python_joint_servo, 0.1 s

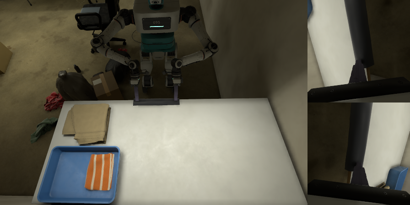R joints 84 37 -95 101 49 -68 -17, 606 -153 849, 59 0 -81, 81 0 59, 0. L joints 65 32 -71 99 -142 81 153, 606 133 850, 59 0 -81, -81 0 -59, 0. Torso joints 308. Base. Camera 1192 35 1869, -48 -5 -88, -2 100 -5
right.servo_j([1.463, 0.647, -1.666, 1.757, 0.850, -1.195, -0.293])
right.gripper.move(0.000)
left.servo_j([1.140, 0.558, -1.246, 1.736, -2.477, 1.415, 2.672])
left.gripper.move(0.000)
torso.move(0.308)
base.move(0.000, 0.000, 0.000)

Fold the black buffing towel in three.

right.servo_j([1.452, 0.644, -1.671, 1.749, 0.838, -1.185, -0.289])
left.servo_j([1.135, 0.560, -1.255, 1.730, -2.476, 1.398, 2.678])
